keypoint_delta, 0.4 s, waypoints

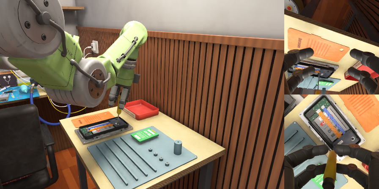R -90 291 694, -24 97 3, 11 0 99, 8, tips 18 -12 131, 18 12 130, -18 12 130, -18 -12 131. L -225 322 863, 34 91 -25, 60 0 80, 60, tips 18 38 139, 18 -38 139, -18 -38 138, -18 38 138. Base. Camera 1218, 0 34 94, 100 0 0

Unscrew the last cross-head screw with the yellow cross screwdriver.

R516519507456483507454483498t500500500i500500500m500501500r500500500 L500500500497500496503500504t500500500i500500500m500500500r500500500 B500500500
